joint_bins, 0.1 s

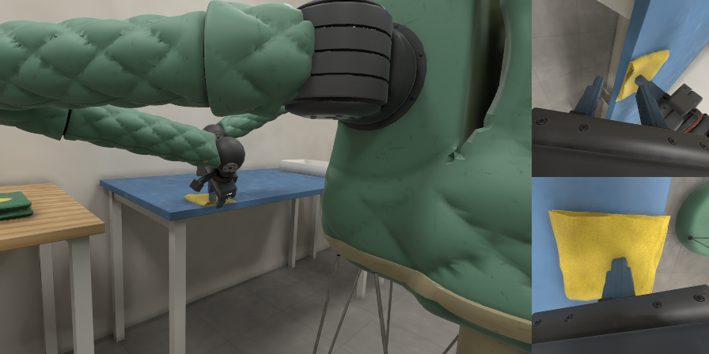R joints 106 24 -121 107 97 -63 -27, 705 -8 814, 0 0 -100, -97 -26 0, 0. L joints 89 46 -111 141 -157 68 15, 591 59 846, 67 -31 -67, 71 -1 71, 48. Torso joints 582. Base. Camera -145 581 1040, 70 -70 -14, -70 -71 4

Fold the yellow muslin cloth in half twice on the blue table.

128 128 128 130 127 128 130 0 128 128 128 128 128 128 128 112 128 128 128 128
